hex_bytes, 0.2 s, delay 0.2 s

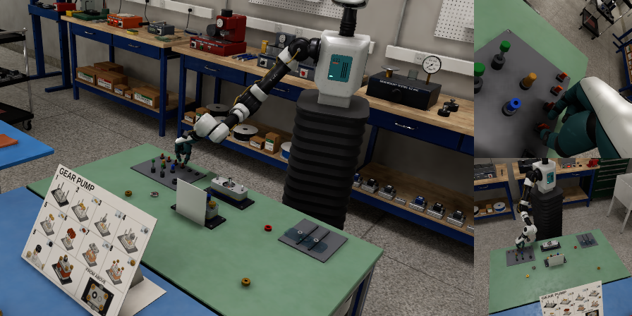R -156 860 1761, 0 100 0, -80 0 60, 7, tips 15 32 124, 15 62 125, 7 44 74, -10 40 66, -22 39 60. Base. Camera 905, 4 43 90, 100 -9 0

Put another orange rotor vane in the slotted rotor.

7FD803811800800800ED2800800800800800800800800800800800800800800800800800800
